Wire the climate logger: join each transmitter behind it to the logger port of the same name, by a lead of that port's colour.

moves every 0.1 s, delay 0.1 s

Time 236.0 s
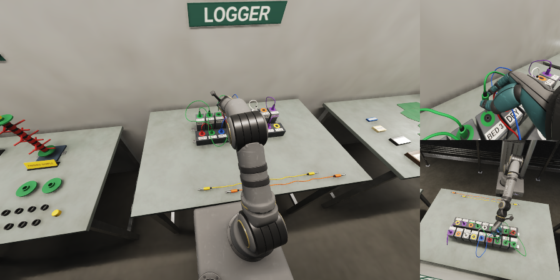C550 R514626429452571551573500568003t513529604i513550606m506537553e522562314

Rt501507498
hold
R501500500
R502505499
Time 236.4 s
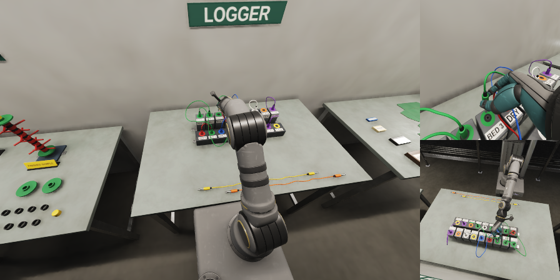C550 R514626429452571551573500568003t513528604i513550606m506537554e522562314

R502510498
R502515497
R502515498
R501513499
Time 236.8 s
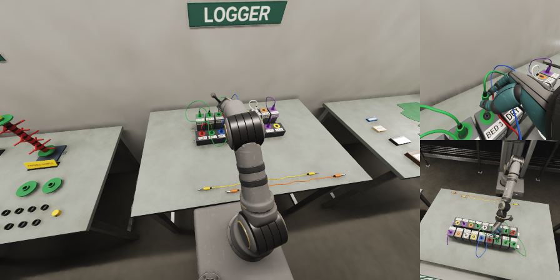C550 R514629428452571551573500568003t513528604i513550606m506537554e520563315

R501511500
R501509500
R501508500
hold
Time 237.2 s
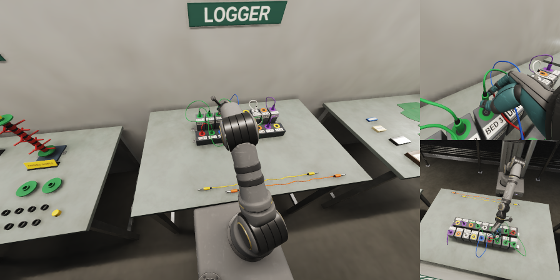C550 R514633428452571551573500568003t513528604i513550606m506537554e518564316

hold
hold
hold
R501501500t500509498i501490497m500500501
R501503501t501515495i503484494
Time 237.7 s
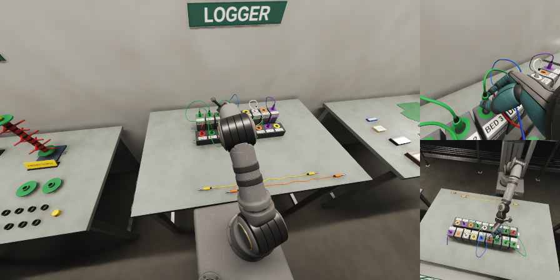C550 R514634428452571551573500568003t513528604i513550606m506537554e517565316

R501506501t502520492i504479491
R500507500t502520492i504479491m500500499
R500509500
R500511500m500500498
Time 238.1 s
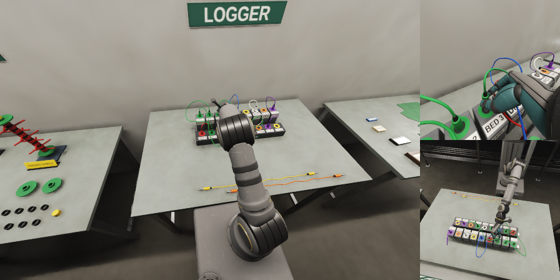C550 R514635428452571552573500568002t513529604i513550606m506537554e516566317

R499514500t503523490i505475488
R499516500t503527487i506472485
R499516500t504531484i507469482
R499518499t504534481i508466479
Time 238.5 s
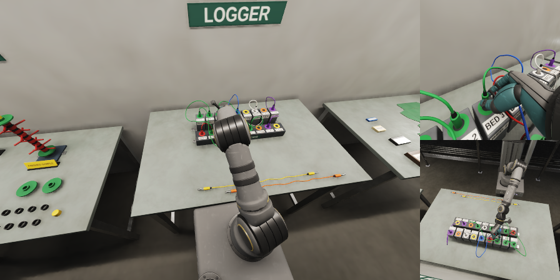C550 R514638429452570552573500568001t514530604i513550606m506537553e514568318

R499519500t504536478i508463475
R499516500t505538476i509462473
hold
Rt504537478i508462474
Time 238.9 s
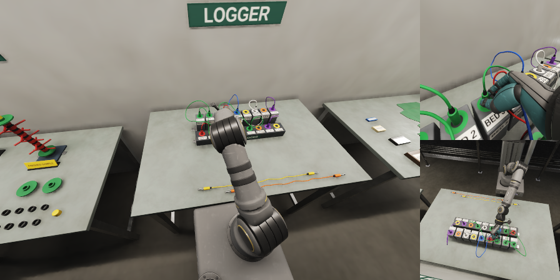C550 R514641429452570552573499568000t515531604i514550606m506537553e512570319

R500506500t502527486i506470483m500500502
R500502500t499508496i501490495m500499506
R500501500t498492500i499506499
Rt498490501i499508500m499500507
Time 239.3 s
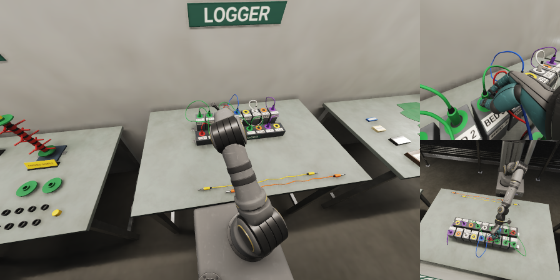C550 R514641429452570552573500568002t515530604i513551605m506537556e512570318

Rt497490501i499508500
Rt499495500i500506500m500500503
Ri500504500
Rt500501500
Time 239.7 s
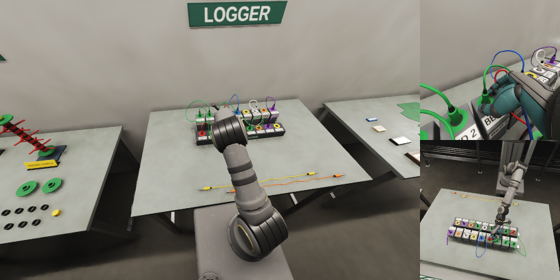C550 R514641428452571551573500568015t513520604i513560605m505537562e513570318

hold
R502498499i499500500
R508493494i499499500
R515485487
R522470480i500498501
R526459475498502501500
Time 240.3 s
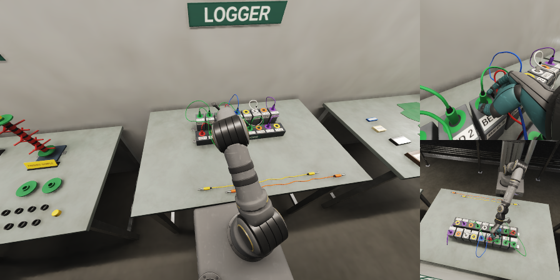C550 R516640427452571551573500568014t513521604i512560605m506536562e514567317

R524453474493507502500
R518453475488511504500i500499500e552466470
R510460472484515505500e543474472
R504469468482516506500i500499499e527481475
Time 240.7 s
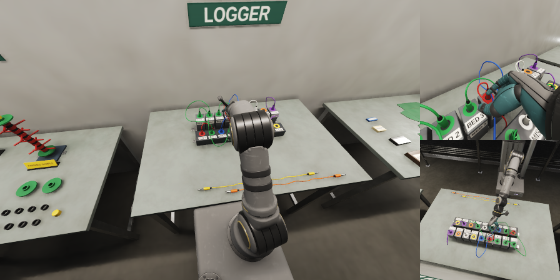C550 R523627419453573550577506564014t513521604i512558606m506536562e525556309

R498482463481517506500e512486478
R493492460480517506500
R491500460480517507500
R490505461480517507500
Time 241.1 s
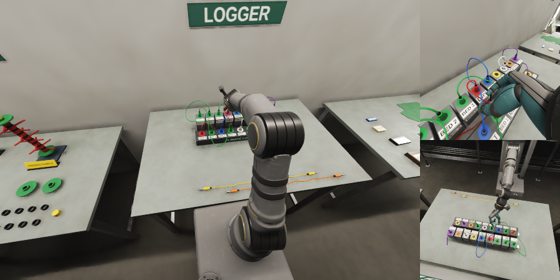C550 R524620408457579544586521546013t513521604i513557605m506536562e531551301

R490508461480518507500
R489509461480518507500
R489509462480518506500
R490509462480518506500
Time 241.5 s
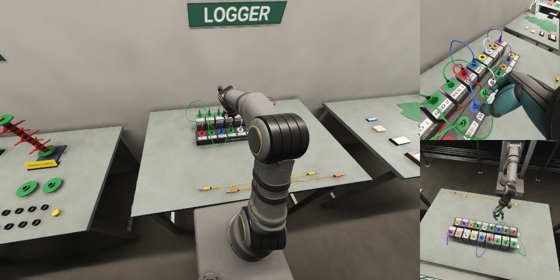C550 R521622396458584535591535523013t513521604i513557605m506536562e531549298

R490510462480517506500
R490510462480517507500
R490510462480518507500
R490509462480518507500
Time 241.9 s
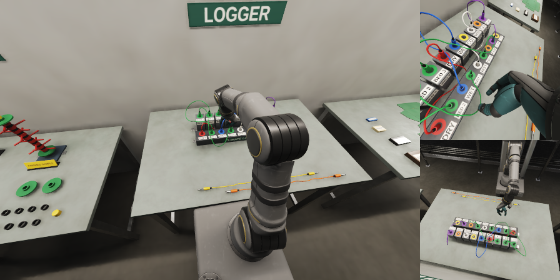C550 R517625383458587525590544497013t513521604i513557605m506536562e530549297

R491509462481518506500
R491509462481517506500
R491509462481517506500
R491509462480517507500
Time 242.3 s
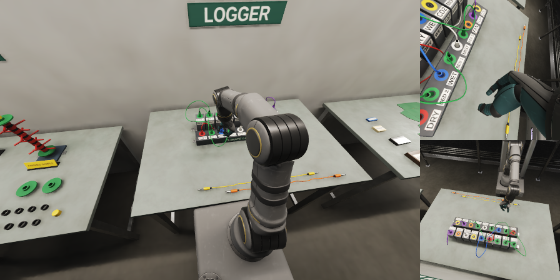C550 R514628371456588515583547471013t513521604i513557605m506536562e530549297

R491509462480518507500
R491510462480518507500
R491510462481518506500
R491510462481518506500
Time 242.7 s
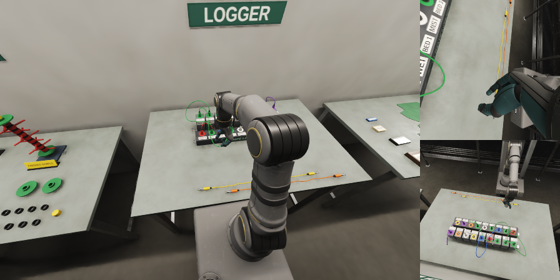C550 R511631358451587506572544446013t513521604i513557605m506536562e530549297

R491511463481517506500
R491512463480517507500
R492514464480518507500
R492516464480518507500
